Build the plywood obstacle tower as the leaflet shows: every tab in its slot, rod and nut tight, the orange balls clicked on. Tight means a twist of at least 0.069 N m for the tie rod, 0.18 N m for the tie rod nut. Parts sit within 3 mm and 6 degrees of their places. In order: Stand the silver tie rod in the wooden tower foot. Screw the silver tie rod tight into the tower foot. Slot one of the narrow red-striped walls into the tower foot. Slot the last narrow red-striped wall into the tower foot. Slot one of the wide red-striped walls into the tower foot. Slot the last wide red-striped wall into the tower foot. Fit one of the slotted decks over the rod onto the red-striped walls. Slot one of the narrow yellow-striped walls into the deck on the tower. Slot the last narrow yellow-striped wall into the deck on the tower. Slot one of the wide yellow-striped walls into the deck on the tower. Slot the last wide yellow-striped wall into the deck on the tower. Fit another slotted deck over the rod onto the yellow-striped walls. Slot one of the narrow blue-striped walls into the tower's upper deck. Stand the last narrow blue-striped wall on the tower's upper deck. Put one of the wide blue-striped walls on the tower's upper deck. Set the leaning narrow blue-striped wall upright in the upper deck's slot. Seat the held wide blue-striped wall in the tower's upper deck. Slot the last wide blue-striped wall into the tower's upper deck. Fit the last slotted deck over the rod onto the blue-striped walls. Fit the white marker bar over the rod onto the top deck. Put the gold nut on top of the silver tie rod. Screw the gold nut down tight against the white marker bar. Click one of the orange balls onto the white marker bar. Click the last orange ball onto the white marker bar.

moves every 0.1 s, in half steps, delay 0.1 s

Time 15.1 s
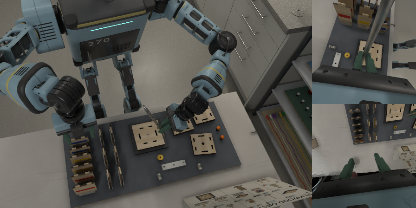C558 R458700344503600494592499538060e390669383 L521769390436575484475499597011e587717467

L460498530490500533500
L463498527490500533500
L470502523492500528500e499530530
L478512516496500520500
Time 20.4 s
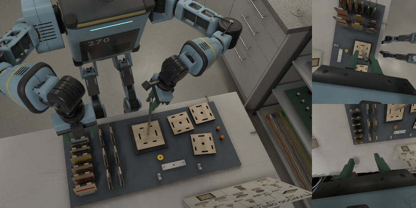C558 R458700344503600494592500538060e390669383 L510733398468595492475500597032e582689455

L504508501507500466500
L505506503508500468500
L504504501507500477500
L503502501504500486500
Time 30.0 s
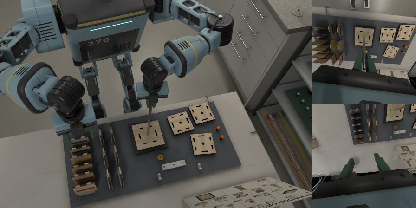C558 R458700344503600494592500538060e390669383 L511735399500600501600500502011e570677446

L499500498500522500500
L499500498
hold
L500500500500500500500
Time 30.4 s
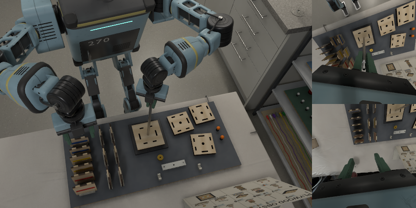C558 R458700344503600494592500538060e390669383 L511735399500600501597501474011e570678446

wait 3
L499500498500454500510
L499500498500406500500
L499500498500390500500e496484501
L500500500500390500500
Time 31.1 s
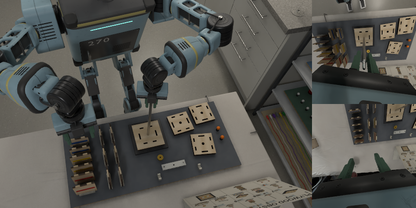C558 R458700344503600494592500538060e390669383 L511735398500600501600500508021e570677446

L500500500500390500500
L500500500500390500500e497482503
L500500500500390500500
L500500500500388500500
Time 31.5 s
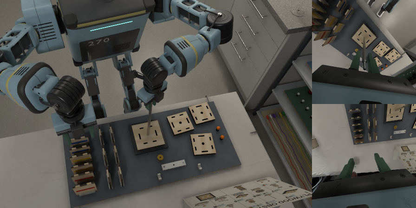C558 R458700344503600494592500538060e390669383 L511735398499600501562499579021e570673447

L501500502500390500500e494482502
L500498500500390500500
L500500500500388500500e492476503
L500500500499390498500
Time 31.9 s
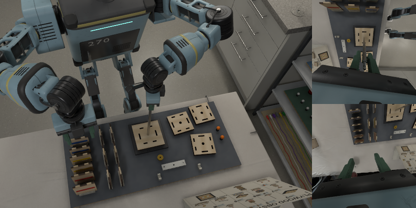C558 R458700344503600494592500538060e390669383 L511735398499600501483499599021e569669447

L500500500499390498500
L500500500500388500500e490480501
L502500499500390500500
L502498499500390500500
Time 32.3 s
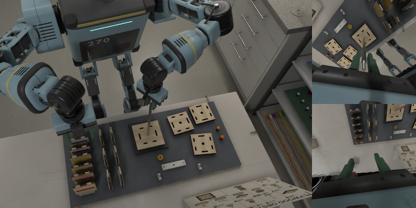C558 R458700344503600494592500538060e390669383 L511735398500600501415499553021e567665448

L500500500500388500500e487472504
L500500500499390498500
L500500500499390498500
L500500500500390500500
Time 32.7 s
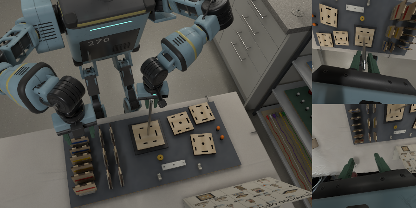C558 R458700344503600494592500538060e390669383 L511735398500600501404500473021e564659449

L502498499500390500500e480470504
L501500502499390498500
L500500500499390498500
L500500500500390500500
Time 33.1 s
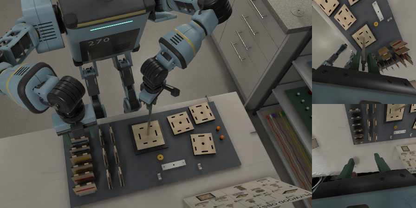C558 R458700344503600494592500538060e390669383 L511735398500600502455501411021e560653450

L500498500500388500500e473468507
L500500500499392498500
L500500500499410498500
L500498500500424500500
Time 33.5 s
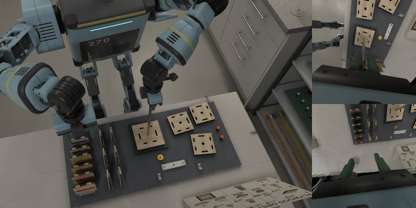C558 R458701344503600494592500538060e390669383 L511735398500600502535502406021e554647451

L499500503500434500479e436450511
L500500500500486500500e438452510
L499498498498558501500e503500501
L501498497501602502500e564546491
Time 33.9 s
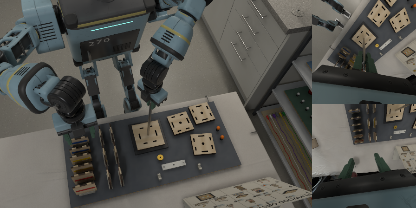C558 R458700344503600494592500538060e390669383 L511735399500600502568502427012e544639452

L501498497501612502500e570558489
L499498498501612502500
L499498498501612502500
L499498498501612502500
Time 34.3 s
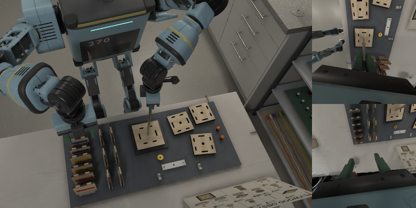C558 R458701344503600494592500538060e390669383 L511735399501600502497502400011e556648450

L499498498501612502500
L500498500503610501500
L500498500503610501500
L500498500503610501500
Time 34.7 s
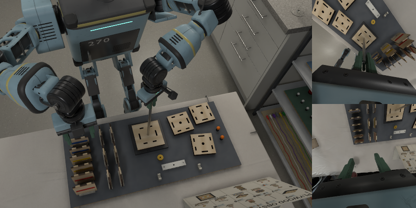C558 R458700344503600494592500538060e390669383 L511735398501600500423501436011e562655449

L500498500503610501500e514522497
L500498500503610501500
L500498500502610499500
L500498500502610499500
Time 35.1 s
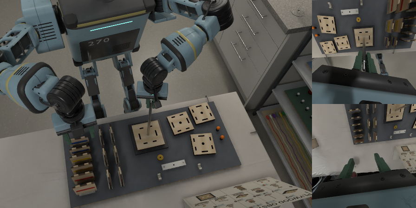C558 R458700344503600494592499538060e390669383 L511735398500600501401500514011e565661449

L500498500502610499500
L502498499502612499500e508518497
L502498499500612500500
L502498499500610500500
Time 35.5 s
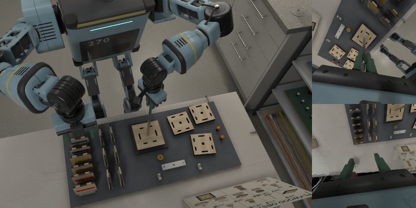C558 R458700344503600494592499538060e390669383 L511735398500600501444499583011e567667448

L502498499500610500500
L502498499501610502500e506514500
L502498499503610501500
L502498499500612500500
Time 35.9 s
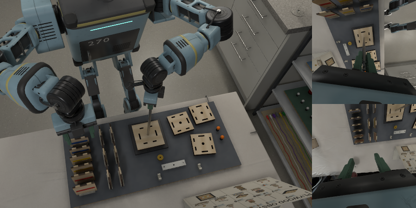C558 R458700344503600494592499538060e390669383 L511735399499600501523499597011e569671447

L502498499500612500500
L501498497501610502500
L501498497501610502500e501510497
L499498498500610500500
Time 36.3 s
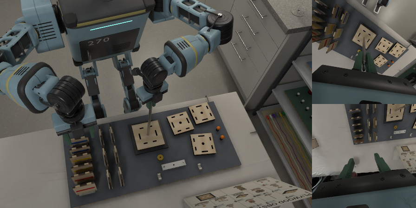C558 R458700344503600494592500538060e390669383 L511735399499600501588500548011e570675447

L499498498500610500500
L499498498500578500500
L499498498500534500500
hold
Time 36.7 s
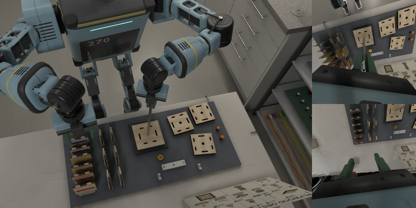C558 R458700344503600494592500538060e390669383 L511735399500600501597501477011e571678446

hold
L500500500500500500500
hold
hold
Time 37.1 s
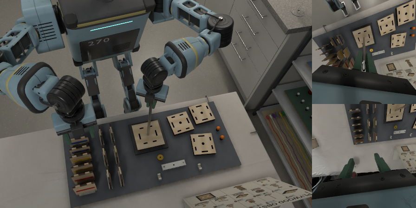C558 R458700344503600494592500538060e390669383 L511736399500600501596501473011e571678446

hold
hold
L499498498502452499510
L499498496502404499500
L499498498500388500500e496484501
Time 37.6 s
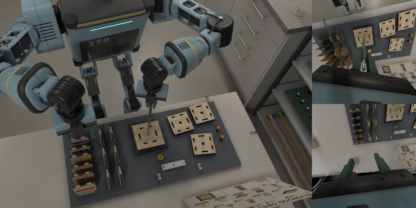C558 R458700344503600494592500538060e390669383 L511735398500600501600500497021e571678446

L498502501500390500500
L498500501500390500500e497480503
L498500501500390500500
L500500500500390500500
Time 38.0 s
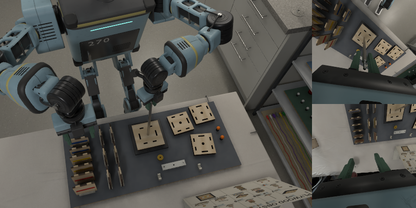C558 R458701344503600494592500538060e390669383 L511735398499600501569499572021e570674446

L500500500500390500500
L500500500500390500500e495478504
L500500500500390500500
L500498500500388500500
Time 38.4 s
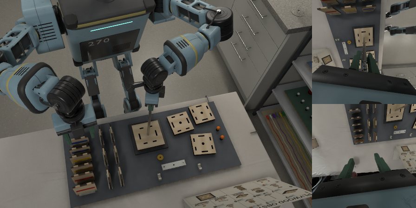C558 R458700344503600494592500538060e390669383 L511735398499600501494499600021e569671447

L500500500500390500500e495478504
L500500500499390498500
L500500500499390498500
L500500500500390500500e491478503
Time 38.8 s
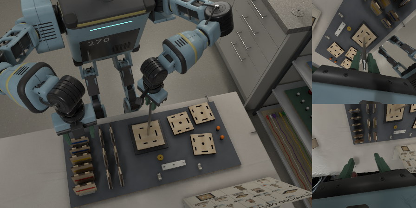C558 R458700344503600494592500538060e390669383 L511735398500600501422499563021e567666448

L502498499500388500500
L500498500500388500500
L500502500499390498500e487474504
L500500500499390498500
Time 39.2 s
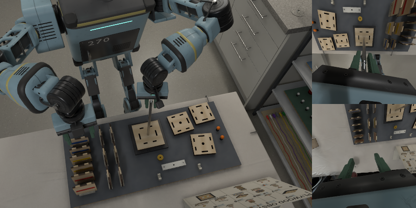C558 R458700344503600494592500538060e390669383 L511735398500600501401500484021e565662448

L500498500499390498500
L500498500498390501500e483470506
L501500502498390501500
L501500502500390500500
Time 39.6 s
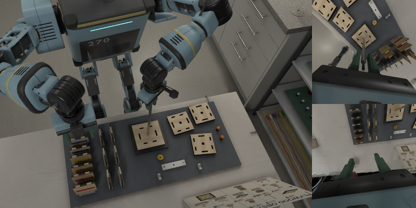C558 R458700344503600494592499538060e390669383 L511735398500600501446501416021e562656449

L500500500500390500500
L502500499500390500500e472468505
L500500500500394500500
L500498500500406500500
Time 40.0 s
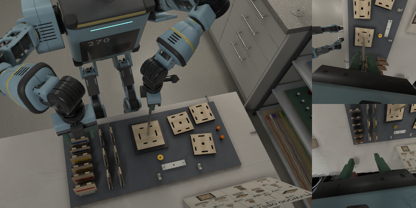C558 R458700344503600494592500538060e390669383 L511735398500600501525501403021e557649450

L500498500500424500500e470472504
L500500500502436499479e427444510
L502500499499488498500e436454509
L499498498499558498500e504502501
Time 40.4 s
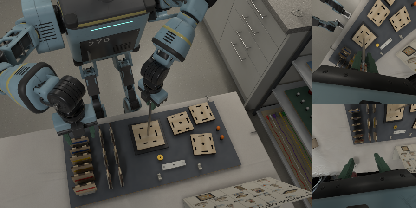C558 R458700344503600494592500538060e390669383 L511735399500600502570502429012e547641452

L501500497501600502500e564548489
L501498497501610502500e568556490
L501498497501612502500
L499498498500612500500
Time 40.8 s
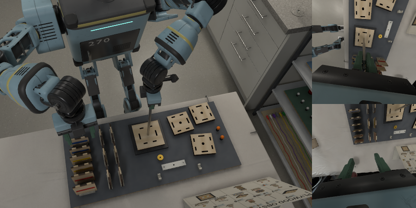C558 R458701344503600494592500538060e390669383 L511735399500600502508502400011e554646451

L499500498501614502500
L501500497501614502500
L499500498501612502500
L499500498503612501500
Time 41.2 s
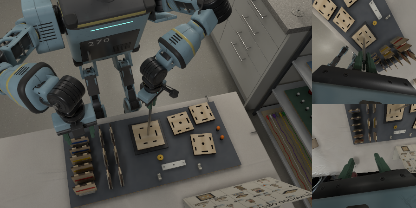C558 R458700344503600494592500538060e390669383 L511735399500600501430501428011e560654450

L500500500503610501500e515526495
L500500500503610501500
L500500500500610500500
L500500500500610500500
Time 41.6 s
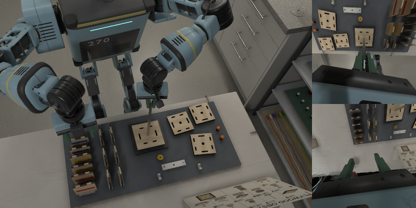C558 R458700344503600494592499538060e390669383 L511735398500600501400500503011e564660449

L500500500500610500500e512522498
L500500500500612500500
L500500500502612499500
L502500499502610499500
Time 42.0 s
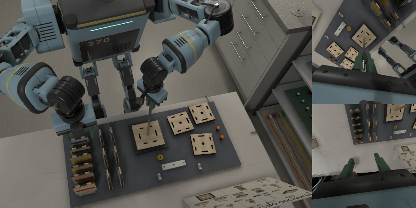C558 R458700344503600494592499538060e390669383 L511735399499600500436499577011e567665448

L502500499500610500500e506516498
L500500500500610500500
L501500497500610500500
L501500497501610502500
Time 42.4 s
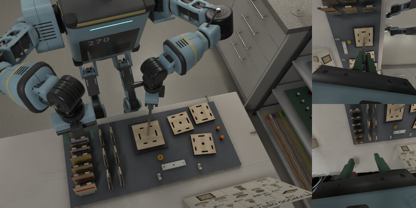C558 R458700344503600494592499538060e390668383 L511735399499600501513499599011e569670447

L502500499501612502500e503516497
L500500500500612500500
L499500498500610500500
L501500497500610500500
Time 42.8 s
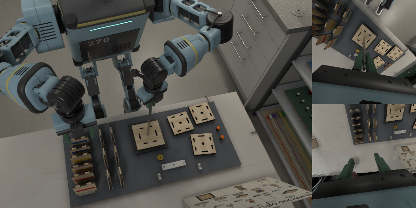C558 R458700344503600494592500538060e390669383 L511736399499600501582500557011e570674447

L499500498500612500500
L499500498500610500500e499510496
L499500498500576500500
L499500498502534499500
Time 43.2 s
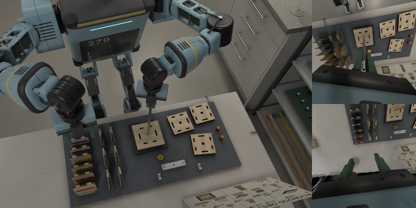C558 R458700344503600494592500538060e390669383 L511736399500600501598501481011e570677446

hold
hold
L500500500500500500500
hold
L499500498
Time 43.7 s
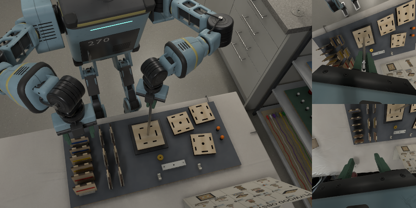C558 R458700344503600494592500538060e390669383 L511736399500600502596501473011e570678446

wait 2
L499500498500452500510
L499500498500406500500
L499500498500390500500e496484501
L498500501500390500500
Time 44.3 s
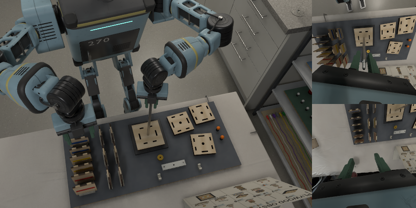C558 R458700344503600494592500538060e390669383 L511736398500600502600500507021e570677446

L498500501500390500500
L500500500500390500500e497482503
L502500499500390500500
L500498500499390498500
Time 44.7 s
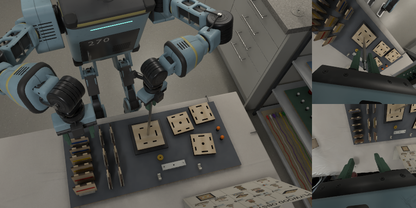C558 R458700344503600494592500538060e390669383 L511736398499600501562499579021e570674447

L501500502502388499500e494482502
L500500500500388500500
L500500500499390498500
L500500500499390498500e492476503
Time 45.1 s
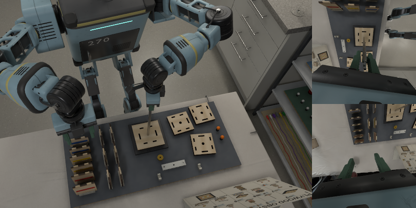C558 R458700344503600494592499538060e390669383 L511735398500600502483498599021e568670447

L500498500500390500500
L500500500500390500500
L500500500499390498500e489474504
L500500500499388498500
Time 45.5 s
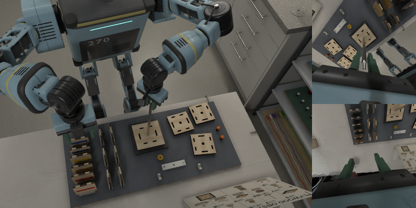C558 R458700344503600494592500538060e390669383 L511735398499600502416499554021e567665448

L500498500499388498500
L500498500499390498500e489474506
L502500499499390498500
L500500500498390501500e485470507
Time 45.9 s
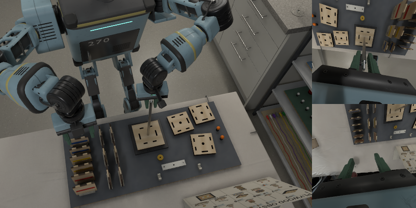C558 R458700344503600494592499538060e390669383 L511735398500600502404501474021e564660448

L500502500500390500500
L500500500499390498500
L500500500499390498500
L500498500500390500500e474468504
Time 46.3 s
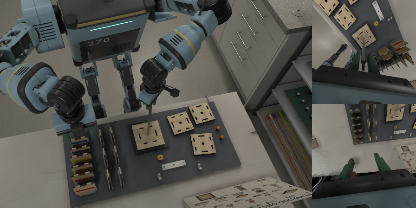C558 R458700344503600494592500538060e390669383 L511736398500600502454502411021e560654449

L500500500500390500500
L500498500499392498500
L501500502499408498500
L500500500500424500500
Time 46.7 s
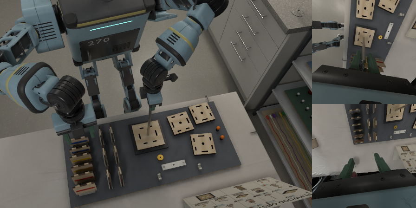C558 R458700344503600494592500538060e390669383 L511736398500600502534502406021e555647450

L501500502500436500479e436450511
L502498499500488500500e438452510
L499496498500558500500e504502501
L499500498501600502500e564548491
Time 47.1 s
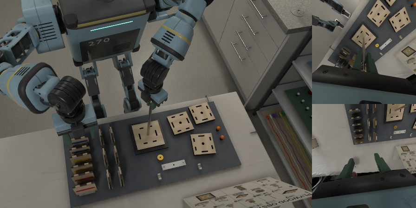C558 R458700344503600494592500538060e390669383 L511736399500600502567502426012e545639452

L501500497501610502500e571558491
L499498498501590502500
L499498498501560502500
L499498498501542502500
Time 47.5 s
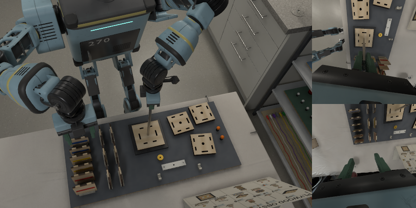C558 R458700344503600494592500538060e390669383 L511736399501600502503502400011e555648450

L499500498501538502500
L499500498501538502500
L499500498501538502500
L499500498503558501500
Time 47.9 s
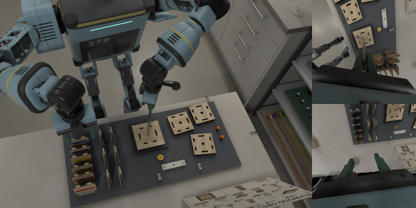C558 R458700344503600494592500538060e390669383 L511736399501600501472501404011e558651450

L500500500503588501500
L500500500503606501500
L500500500503610501500
L500500500503612501500e515526495
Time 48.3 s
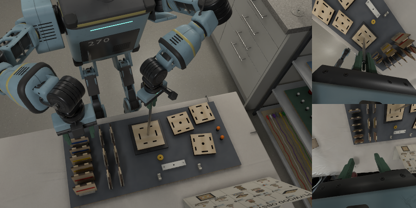C558 R458700344503600494592500538060e390669383 L511736398500600501423501436011e562656449

L500500500503612501500
L500500500503610501500
L500500500502610499500
L500500500502610499500
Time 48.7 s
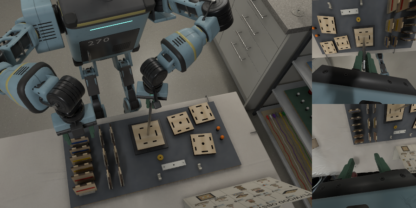C558 R458700344503600494592499538060e390669383 L511736398500600501401500514011e565662448

L500500500502610499500e508518497
L502500499501610502500
L502500499501612502500
L502500499500610500500
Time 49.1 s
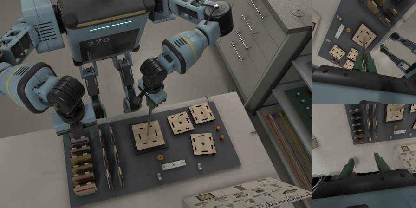C558 R458700344503600494592500538060e390669383 L511736398500600501444499583011e567667448

L502500499500610500500e506516498
L502500499501610502500
L502500499503612501500
L501500497503612501500e503516497
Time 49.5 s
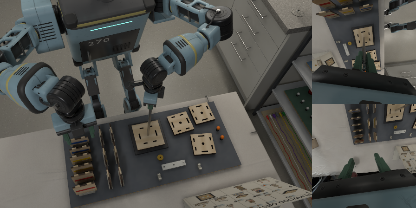C558 R458700344503600494592499538060e390669383 L511736399500600501523499597011e569671447

L501500497501610502500
L500500500501588502500
L499500498500558500500
L501500497500540500500
